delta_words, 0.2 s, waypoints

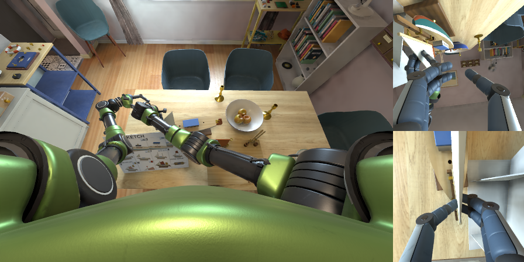R -220 774 400, 28 96 -9, 13 -13 -98, 0, tips 0 -7 144, 12 6 146, -12 6 146. L -326 718 514, 93 35 6, 1 -20 98, 24, tips 0 21 145, 12 -20 146, -12 -19 146. Base. Head 0 66. Camera 1732, 0 91 41, 100 0 0

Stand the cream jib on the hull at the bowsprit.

R left 1 down 2 away 5 tipaway 1t500527484i500473483m500473483 L right 0 close 1t500500500i500500500m500500500 B500500500
